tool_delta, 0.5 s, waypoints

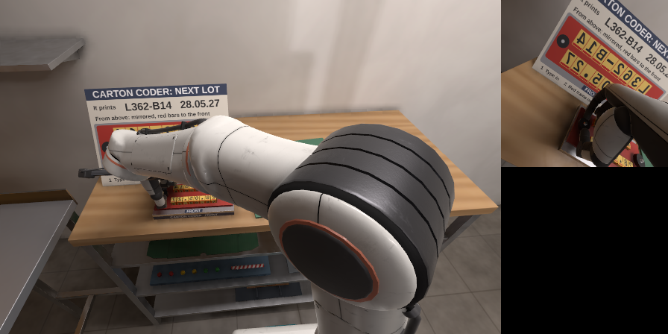R -252 559 469, -1 100 -5, -7 5 100, 9, tips 20 46 153, 27 88 156, 9 64 89, -14 61 79, -31 60 72. Base. Camera 593, 0 68 73, 100 0 0

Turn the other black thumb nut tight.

R501499500500500529491t508518492i502483491m500500500r499499500l501500500 B500500500
